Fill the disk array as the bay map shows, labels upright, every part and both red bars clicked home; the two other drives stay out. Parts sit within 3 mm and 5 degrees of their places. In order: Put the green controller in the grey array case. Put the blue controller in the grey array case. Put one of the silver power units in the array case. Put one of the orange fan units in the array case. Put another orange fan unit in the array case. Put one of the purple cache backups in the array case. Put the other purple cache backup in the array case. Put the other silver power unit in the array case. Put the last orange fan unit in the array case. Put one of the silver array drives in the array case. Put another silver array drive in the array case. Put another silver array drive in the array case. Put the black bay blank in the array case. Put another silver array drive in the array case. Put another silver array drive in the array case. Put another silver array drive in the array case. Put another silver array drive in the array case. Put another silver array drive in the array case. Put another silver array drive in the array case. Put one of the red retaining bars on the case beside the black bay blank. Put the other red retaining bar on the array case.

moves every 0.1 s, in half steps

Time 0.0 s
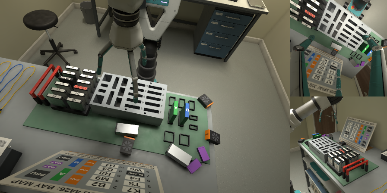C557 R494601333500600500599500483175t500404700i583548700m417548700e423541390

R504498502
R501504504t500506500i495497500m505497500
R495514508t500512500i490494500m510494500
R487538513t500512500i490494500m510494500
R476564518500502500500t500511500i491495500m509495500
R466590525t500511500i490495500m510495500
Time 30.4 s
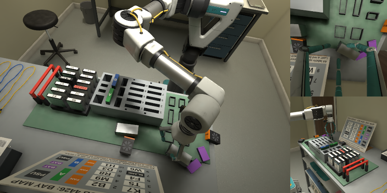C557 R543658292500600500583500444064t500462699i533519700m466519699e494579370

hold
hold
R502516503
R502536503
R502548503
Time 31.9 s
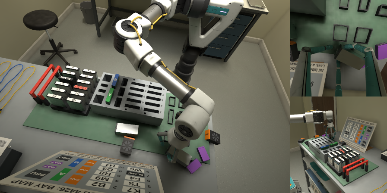C557 R543673293500600500583500444046t500473698i527514699m473514699e494587370

Rt500507499i489495498
Rm510496498
hold
Ri490497498
hold
R504494502
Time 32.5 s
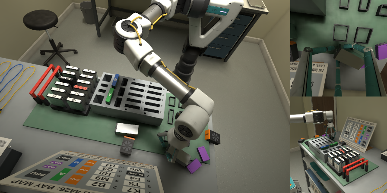C557 R543673293500600500583500444041t500477698i526511699m473512698e494587370

R504486502
R506474501e503484498
R504460499
R504450499
R504444499
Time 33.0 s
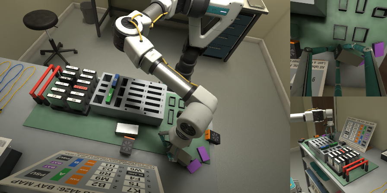C557 R543668292500600500583500444041t500477698i526511699m473512699e494584370

R506442498
R507442500
R507442500
R504442499
R506444498
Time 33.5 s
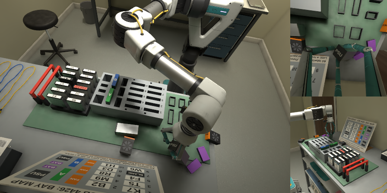C557 R544657292500600500583500444041t500477698i526511699m473512699e494579370

R504446499e506472498
R506456501
R506466501
hold
hold
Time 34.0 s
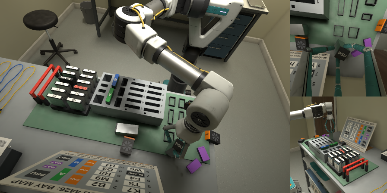C557 R545651292500600500583500444040t500477698i526511699m473512699e495575370

hold
hold
hold
hold
R501482502
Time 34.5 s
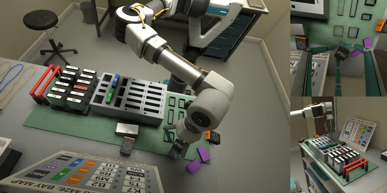C557 R545651292500600500583500444040t500477698i526511699m473512699e495575370

R501466502
R501434502
R501406504
R496380512
R486368523500502500500e494438516
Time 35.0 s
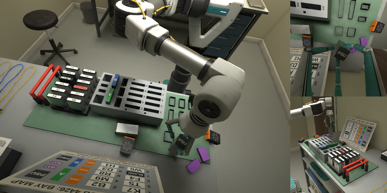C557 R544636292500600500583500444040t500477698i526511699m473512699e495570370

R470376539500522500500
R455394556500546500500
R438422574500574500500
R425446587500592500500e421472573
R414468599502602499500e411480587
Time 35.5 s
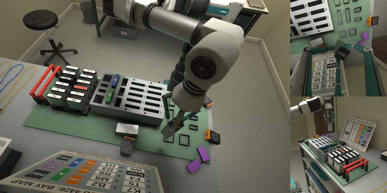C557 R535620302500600499561500421040t500477698i526511699m473512699e486560380

R407482606502606499500
R405492610502606499500
R404494613500606500500
R404496613500606500500
R404496613500606500500e424512618
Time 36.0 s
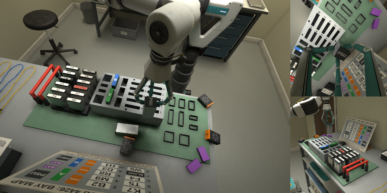C557 R514619325500600499488499401040t500477698i526511699m473512699e468560400

R404496613502606499500
R404496613502606499500
R404496613502606499500
R404494613501606502500
R404496613501606502500
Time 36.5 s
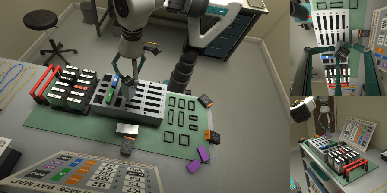C557 R495618346500600499426500432040t500477698i526511699m473512699e456564425

R404494613501606502500
R403496611500606500500
R405496610500606500500
R410502604502602499500
R421508595503592501500
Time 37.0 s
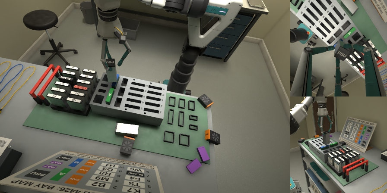C557 R476619367500600499400500496040t500477698i526511699m473512699e450575448

R442520571503566501500
R462528548501538502500
R481526526
R493520512
R501510504
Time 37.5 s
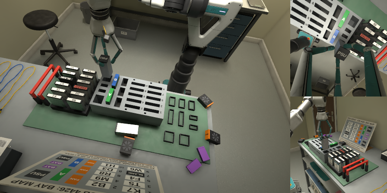C557 R469624375500600500402500519040t500477698i526511699m473512699e450582459

hold
R504500502
hold
hold
hold
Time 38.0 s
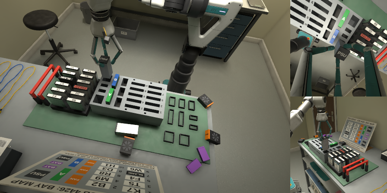C557 R469625375500600500402500519040t500477698i526511699m473512699e450582460

R503496501
hold
hold
hold
hold
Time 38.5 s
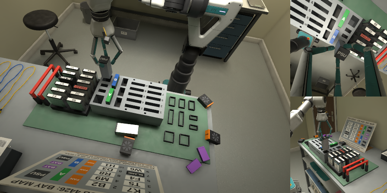C557 R469625375500600500402500519040t500477698i526511699m473512699e450582460

hold
hold
hold
R502502503
R501506502
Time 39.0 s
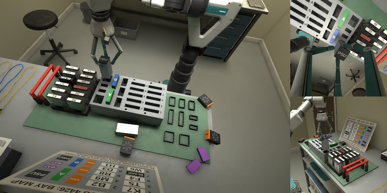C557 R469625375500600500402500519040t500477698i526511699m473512699e450582460

R499512503
R499514503
R499512503
R501510502
R501510502
